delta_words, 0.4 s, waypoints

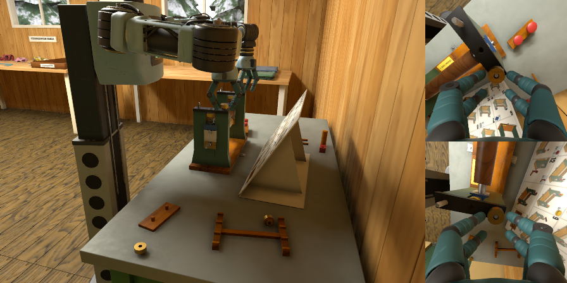R 40 235 950, 0 100 0, 100 0 -6, 33, tips 19 -24 131, 19 25 131, -19 24 131, -19 -24 131. L 137 236 1242, 0 100 0, 78 0 62, 33, tips 18 25 131, 19 -25 131, -19 -24 131, -19 24 131. Base. Camera 481, 0 36 93, 100 -1 0

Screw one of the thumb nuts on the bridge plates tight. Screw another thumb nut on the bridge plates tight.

R right 16 up 1 away 8 ccw 59 close 1t500499500i500500500m500500500r500501500 L right 7 away 17 ccw 59t500500500i500500500m500500500r500500500 B500500500
